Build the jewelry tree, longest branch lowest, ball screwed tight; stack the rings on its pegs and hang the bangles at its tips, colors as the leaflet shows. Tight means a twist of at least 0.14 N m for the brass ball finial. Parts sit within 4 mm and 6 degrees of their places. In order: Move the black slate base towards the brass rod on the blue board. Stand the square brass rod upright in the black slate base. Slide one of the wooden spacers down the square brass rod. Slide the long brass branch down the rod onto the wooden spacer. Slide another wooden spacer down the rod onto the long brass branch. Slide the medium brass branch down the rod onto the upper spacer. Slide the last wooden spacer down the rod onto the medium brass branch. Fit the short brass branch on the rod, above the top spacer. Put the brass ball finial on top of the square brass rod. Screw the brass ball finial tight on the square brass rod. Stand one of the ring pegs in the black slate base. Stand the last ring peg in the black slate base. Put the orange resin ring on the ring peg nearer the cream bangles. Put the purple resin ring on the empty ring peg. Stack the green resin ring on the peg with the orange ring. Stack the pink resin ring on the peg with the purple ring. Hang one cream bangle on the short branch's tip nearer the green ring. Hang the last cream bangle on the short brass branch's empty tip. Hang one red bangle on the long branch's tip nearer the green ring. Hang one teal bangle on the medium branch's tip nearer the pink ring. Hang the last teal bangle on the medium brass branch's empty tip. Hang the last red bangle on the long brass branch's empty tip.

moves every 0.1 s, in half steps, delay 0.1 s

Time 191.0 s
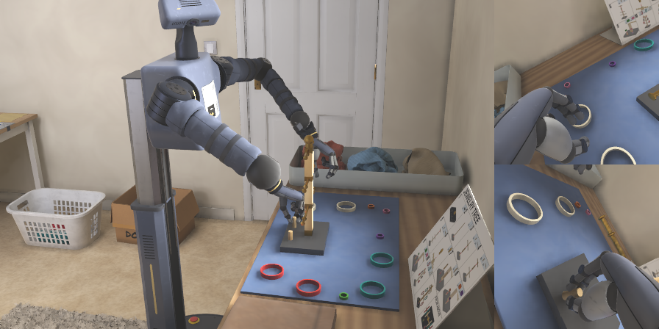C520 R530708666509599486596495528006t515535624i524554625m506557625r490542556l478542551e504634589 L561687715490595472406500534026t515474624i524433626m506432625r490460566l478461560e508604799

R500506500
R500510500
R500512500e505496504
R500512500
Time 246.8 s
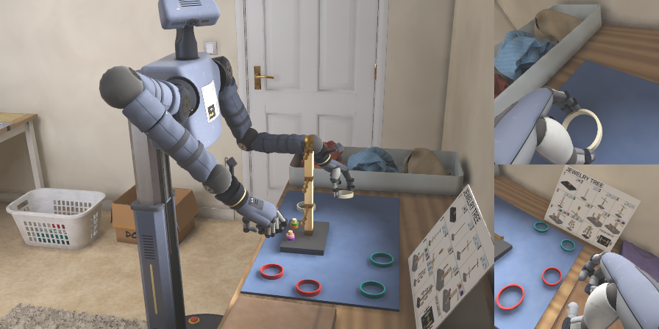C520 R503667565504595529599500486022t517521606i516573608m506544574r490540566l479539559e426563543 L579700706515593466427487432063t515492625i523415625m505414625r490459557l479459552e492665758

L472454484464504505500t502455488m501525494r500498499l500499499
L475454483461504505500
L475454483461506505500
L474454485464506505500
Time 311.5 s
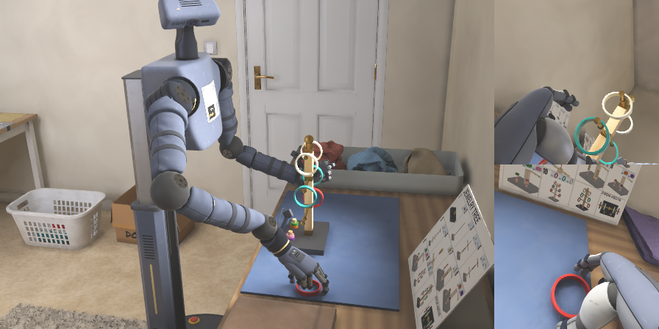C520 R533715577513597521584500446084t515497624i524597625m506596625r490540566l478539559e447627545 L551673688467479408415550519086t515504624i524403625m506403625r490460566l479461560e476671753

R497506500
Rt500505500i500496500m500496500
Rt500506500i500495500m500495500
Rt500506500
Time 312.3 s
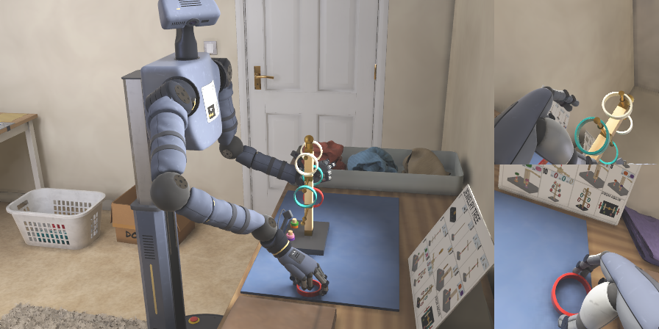C520 R533716577513597521584500446069t515507624i524589625m507592625r490540566l478539559e447628545 L551673688467479408415550519086t515504624i524403625m506403625r490460566l479461560e476671753

Rm499495500
Rm499495501
Rm500495501
hold
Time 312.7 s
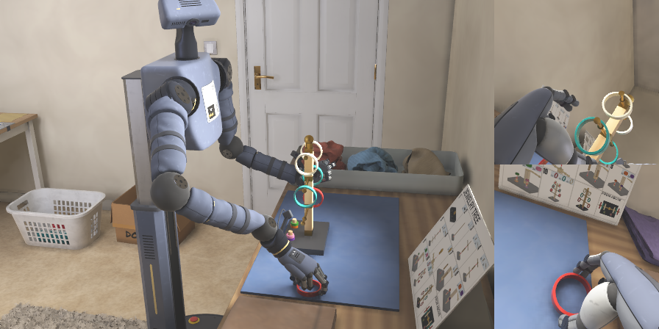C520 R533715577513597521584500446068t515507624i523590625m506589625r490540566l478539559e447628545 L551673688467479408415550519086t515504624i524403625m506403625r490460566l479461560e476671753

Rt500508500i500497500m500497500
Rt501526498i500488500m499489499r500500498l501500498
Rt503541492i499480499m499481497r500500497
Rt503544488i499476498m499477495l501500497
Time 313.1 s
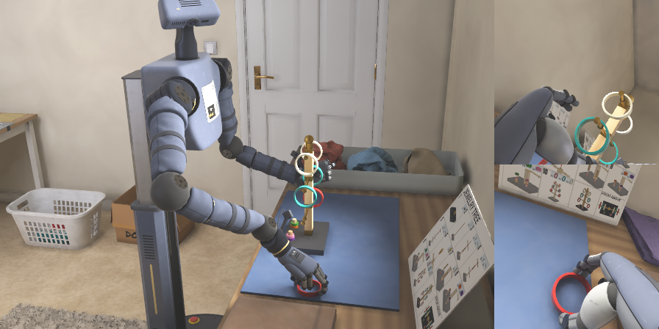C520 R533715577513597520584500446064t515510624i524589625m507589625r490540565l479539558e447628545 L551673688467479408415550519086t515504624i524403625m506403625r490460566l479461560e476671753

Rt504544488i498475498m499475495r500500497
Rr500500497l501500498
Rl500500498
Ri498474497r500500497l500500498
R497500500e504488495
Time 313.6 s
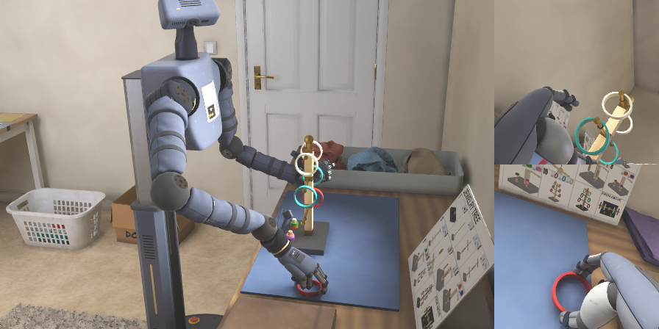C520 R533715577513597521584500446063t515511625i524589625m506588625r490540561l479539555e447628545 L551673688467479408415550519086t515504624i524403625m506403625r490460566l479461560e476671753

R499478502502500501500r500501497l500501498
R500454503506500499500
R498454509518502496500
R498466516531504496500t503544487r499501498l500501498
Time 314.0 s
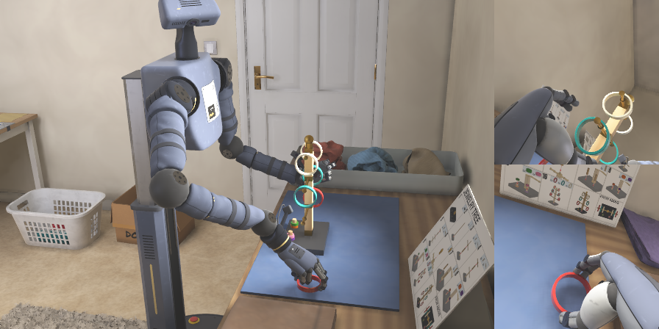C520 R533710577513597522584501446062t516511625i523588625m506588625r490541558l479540553e446624543 L551673688467479408415550519086t515504624i524403625m506403625r490460566l479461560e476671753

R497478518536504495500
R498486519538504493500
R497492518538504496500r500502499
R496494519538502496500
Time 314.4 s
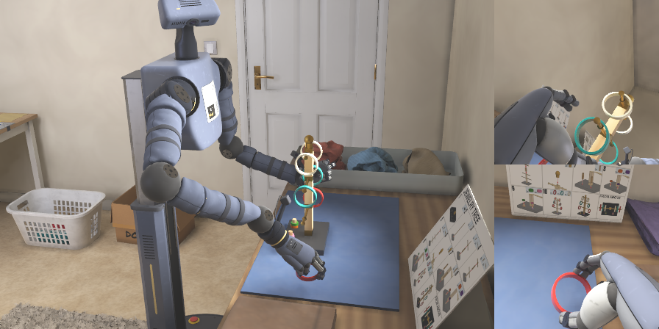C520 R533704582518587545583511445062t516510625i523588625m506588625r490542556l478541551e442620541 L551673688467479408415550519086t515504624i524403625m506403625r490460566l479461560e476671753

R497494518538502493500
R497494518538504493500
R497494518536504495500
R496494519536504495500
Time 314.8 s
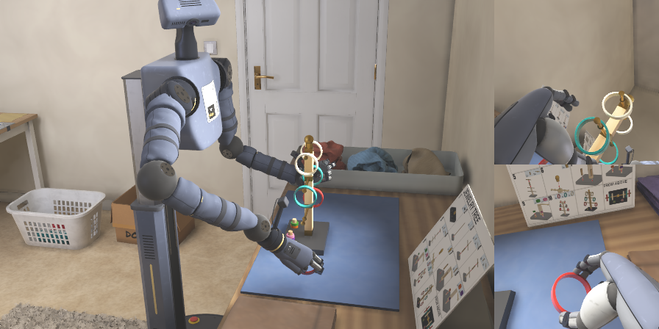C520 R532701587522570568582524449062t516510625i523588625m506588625r490543556l478541551e441618541 L551673688467479408415550519086t515504624i524403625m506403625r490460566l479461560e476671753

R496494519536504495500
R497494520536504495500
R497496520538504493500e512502501
R497496520538504493500e505510504
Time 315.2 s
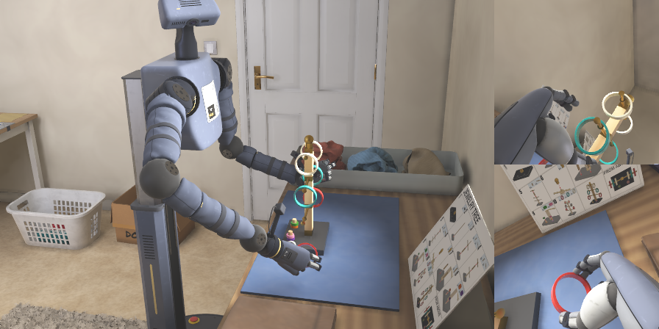C520 R532699592527548584582534454062t516510625i523588625m506588625r490543556l478541551e443617541 L551673688467479408415550519086t515504624i524403625m506403625r490460566l479461560e476671753

R496496522536502495500
R496496522536502495500
R497496520536504495500
R497496523538504496500
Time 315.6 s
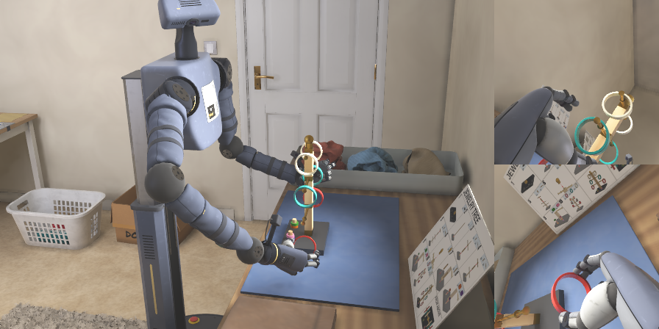C520 R531696597530521593583543463062t516510625i523588625m506588625r490543556l478541551e445621542 L551673688467479408415550519086t515504624i524403625m506403625r490460566l479461560e476671753

R496496525536504495500
R498496526536504495500
R498496529534504495500
R502496534528504496500
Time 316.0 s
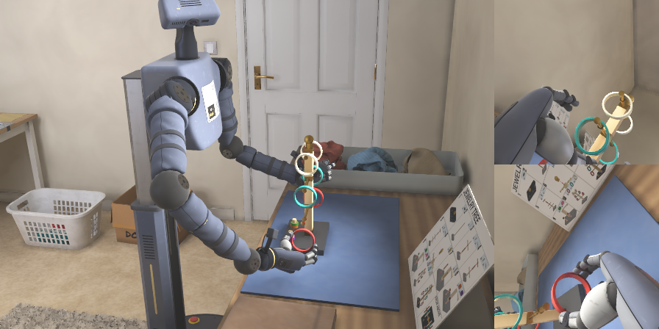C520 R530694602533493594583549474062t516510625i523588625m506588625r490543556l478541551e447627545 L551673688467479408415550519086t515504624i524403625m506403625r490460566l479461560e476671753

R504498538518502496500
R507500538
R505502524t502544487m501476495
hold
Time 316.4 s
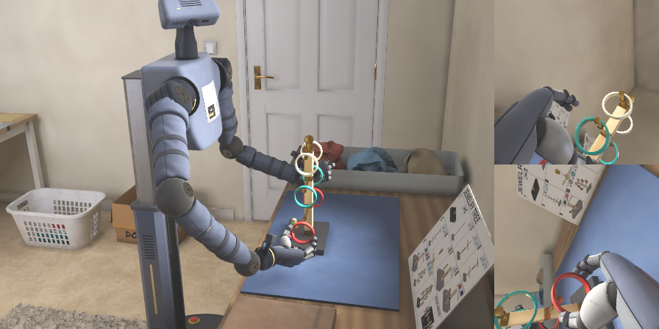C520 R531692610535479591584550480062t516510625i523588625m506588625r490543556l478541551e449633548 L551673688467479408415550519086t515504624i524403625m506403625r490460566l479461560e476671753

R500502500
hold
R502502501
R505502514
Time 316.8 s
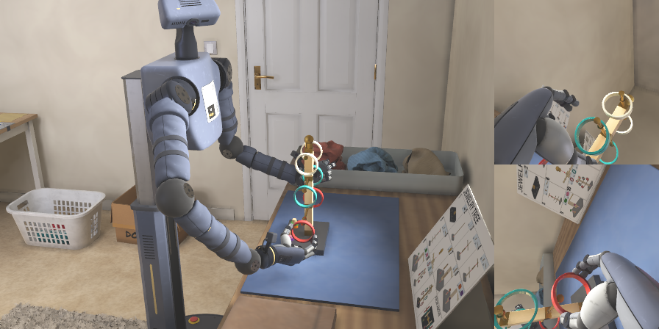C520 R531692611535479591584550480062t514510624i524588625m507588625r490543556l478541551e449633548 L551673688467479408415550519086t515504624i524403625m506403625r490460566l479461560e476671753

R506500525
R504500531500498500500
R504502531
R505506526t505545487
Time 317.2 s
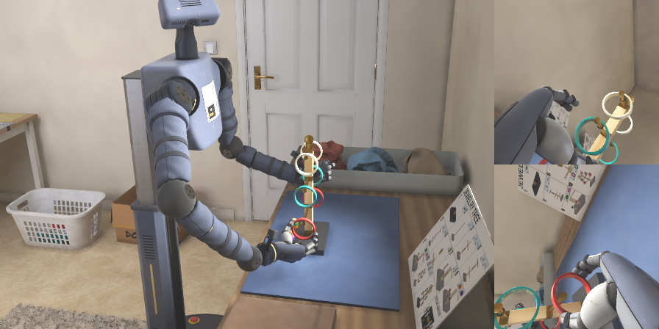C520 R532692615534479592584550480062t514510624i524588625m507588625r490543556l478541551e450635549 L551673688467479408415550519086t515504624i524403625m506403625r490460566l479461560e476671753

R504512521499500502500
R503514510
R500514503
R500510500
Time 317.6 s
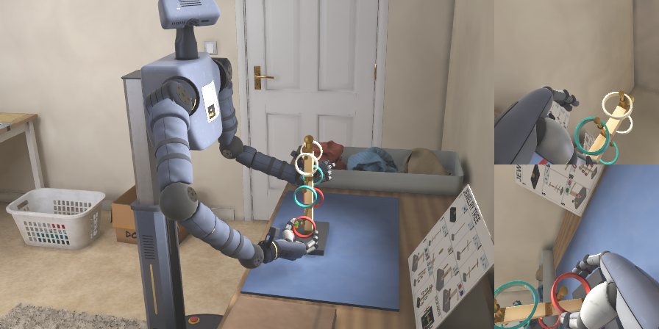C520 R533693620534480592584550480062t514510624i524588625m507588625r490543556l478541551e451637551 L551673688467479408415550519086t515504624i524403625m506403625r490460566l479461560e476671753

R500506500t506545487m499476495
hold
hold
Rt503535493i498481499m499482497 L497484510t500503500i500497500m500496500
